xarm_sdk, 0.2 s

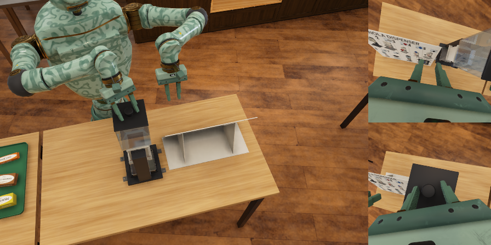R 540 9 1264, 49 7 -87, 16 -99 1, 54. L 523 201 1229, 32 -8 -94, -24 -97 0, 30. Base. Camera 1157 -98 2109, -48 26 -84, 47 88 1
right.set_servo_cartesian([540.4, 9.0, 1263.8, 179.4, -30.0, 9.6])
right.set_gripper_position(419)
left.set_servo_cartesian([523.4, 200.9, 1228.9, 179.8, -19.4, -13.9])
left.set_gripper_position(230)
base.move(0.0, 0.0, 0.0)

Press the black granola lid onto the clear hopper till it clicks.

right.set_servo_cartesian([539.2, 9.1, 1282.2, 179.4, -30.0, 9.6])
right.set_gripper_position(421)
left.set_servo_cartesian([523.6, 201.3, 1228.8, 179.8, -19.4, -13.9])
base.move(0.0, 0.1, 0.0)
